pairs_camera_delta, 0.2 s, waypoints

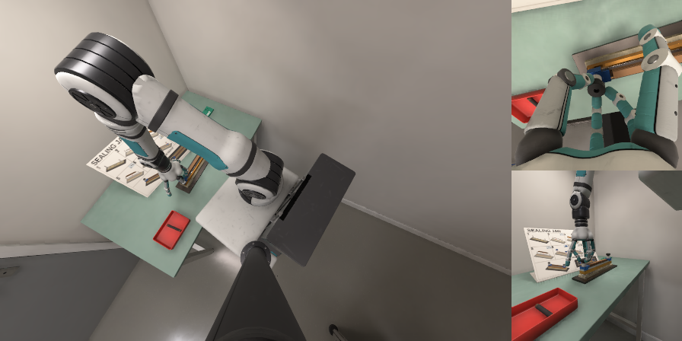R -389 38 873, 0 36 93, 100 9 -4, 26, tips 0 -21 147, 89 -29 145, 12 17 147, -13 18 146, -90 -29 145. Base. Camera 927, 0 -36 -93

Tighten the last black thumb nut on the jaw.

position x=+0 y=+0 z=+0 rotation rx=+0.0 ry=-1.5 rz=-2.7 grip=+1 thumb thumb_x=+0 thumb_y=+0 thumb_z=+0 index index_x=+1 index_y=+0 index_z=+0 middle middle_x=+0 middle_y=+0 middle_z=+0 ring ring_x=+0 ring_y=+0 ring_z=+0 little little_x=+0 little_y=+0 little_z=+0 | base forward=+0 left=+0 turn_left=+0.0
